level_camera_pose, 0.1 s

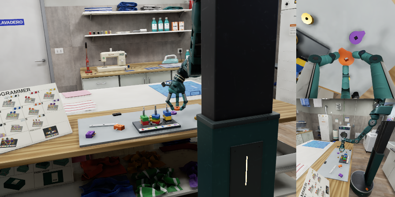R 142 403 1433, -1 99 12, 93 -3 36, 37, tips 0 -26 151, 25 14 152, -22 13 151. Base. Camera 473, -1 23 97, 100 5 0
R535601608499599512593497536037t500500500i500500500m500500500 B500500500

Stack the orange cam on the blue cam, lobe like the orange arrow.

R533592605495595530580486558022t500515494i478486489m520489490
